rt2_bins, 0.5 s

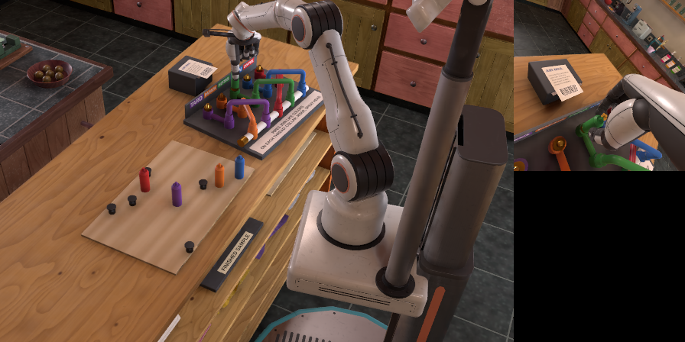R 524 -613 120, 1 -1 -100, 26 -97 1, 15, tips 20 41 177, 23 92 178, 9 63 98, -14 59 88, -31 58 79. Base. Camera 84 1125 1234, 15 -74 -65, -97 -23 5

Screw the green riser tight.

0 128 128 128 128 128 128 255 115 139 127 140 117 127 128 128 128 128 128 128 128 128 128 128 128 128
